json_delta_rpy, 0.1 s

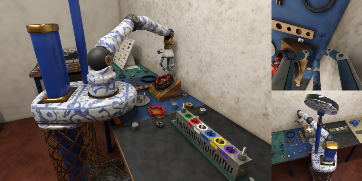R 476 435 146, -1 -1 -100, 99 15 -1, 29, tips 0 -22 146, 19 11 146, -19 11 146. Base. Camera 219 -753 509, 1 91 -41, 100 -2 -4

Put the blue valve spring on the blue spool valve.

{"arm": {"position": {"x": -0.1, "y": 6.7, "z": -7.0}, "rotation": {"roll": 0.1, "pitch": -0.1, "yaw": -0.9}}}
